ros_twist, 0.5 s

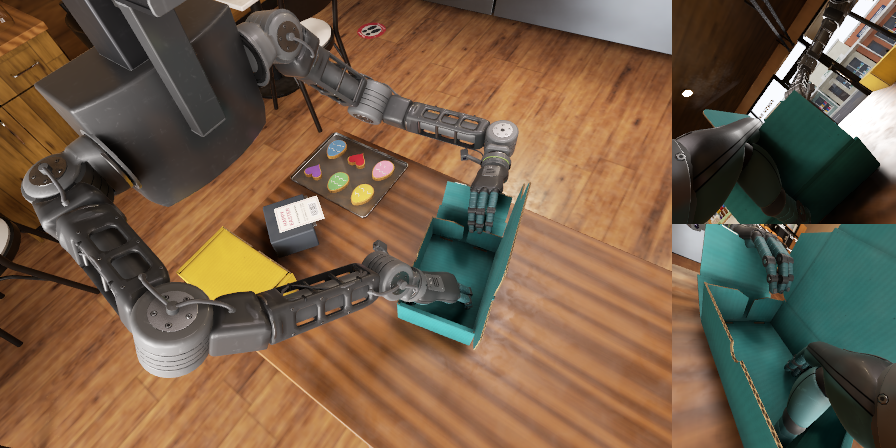R 563 91 17, 1 1 -100, 69 73 2, 96, tips 15 -12 123, 21 104 125, 3 104 126, -13 107 121. L 555 274 77, 35 -67 -66, -7 68 -73, 76, tips 19 4 124, 21 -86 126, 4 -87 125, -13 -87 122. Base. Camera 698 -240 839, -44 36 -82, 77 63 -14

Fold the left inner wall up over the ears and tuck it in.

right_twist: {linear: {x: 0.000, y: 0.000, z: 0.000}, angular: {x: 0.00, y: 0.00, z: 0.00}}
right_gripper: {position: 0.096}
right_thumb: {thumb_x: 0.000, thumb_y: 0.000, thumb_z: 0.000}
right_index: {index_x: 0.000, index_y: 0.000, index_z: 0.000}
right_middle: {middle_x: 0.001, middle_y: 0.005, middle_z: 0.000}
right_ring: {ring_x: 0.000, ring_y: 0.000, ring_z: 0.000}
left_twist: {linear: {x: 0.002, y: -0.009, z: 0.002}, angular: {x: 0.03, y: -0.04, z: 0.00}}
left_gripper: {position: 0.060}
left_thumb: {thumb_x: -0.007, thumb_y: -0.021, thumb_z: -0.003}
left_index: {index_x: 0.000, index_y: 0.000, index_z: 0.000}
left_middle: {middle_x: 0.000, middle_y: 0.000, middle_z: 0.000}
left_ring: {ring_x: 0.000, ring_y: 0.000, ring_z: 0.000}
cmd_vel: {linear: {x: 0.000, y: 0.000}, angular: {z: 0.000}}
